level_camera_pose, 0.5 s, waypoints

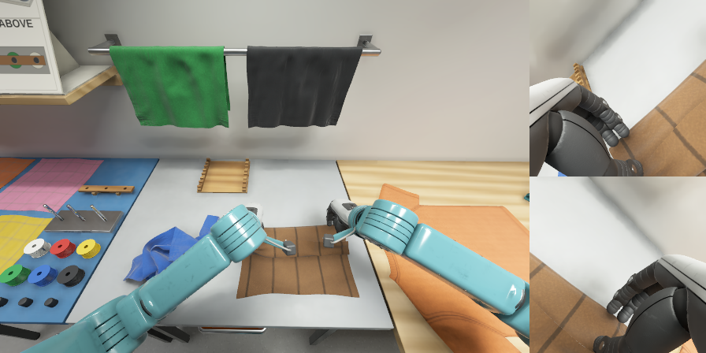R 183 484 285, 0 100 2, 1 -2 100, 28, tips 15 26 124, 21 68 125, 4 69 125. L -25 485 274, 0 100 1, -1 1 -100, 28, tips 15 -25 125, 21 -68 126, 4 -68 125. Base. Head 0 45. Camera 1290, 0 71 71, 100 0 0
R546621321500600502501498600028t500500500i500500500m500500500 L494621318500600501499501400028t500500500i500500500m500500500 B500500500 E500500

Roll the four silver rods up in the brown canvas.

R544621321501600499501501600031t500498500i500501500m500500499 L496621319500600498499498400022t500498500i500502500m500502500
